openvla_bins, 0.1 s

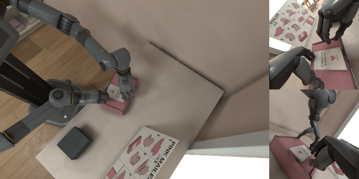R -161 43 815, 49 22 85, 87 -19 -45, 16, tips 17 30 123, 25 63 124, 6 62 125, -13 40 67. L -54 -4 847, 3 18 98, -17 -97 18, 83, tips 17 3 124, 28 -96 124, 6 -97 125, -17 -96 121. Base. Camera 878, 1 -38 -92

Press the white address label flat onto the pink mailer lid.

128 130 132 129 127 126 44 128 128 128 128 128 128 128 128 128 128 128 128 128 128 128 128 128 128 225 128 128 128 128 128 128 128 128 128 128 128 128 128 128 128
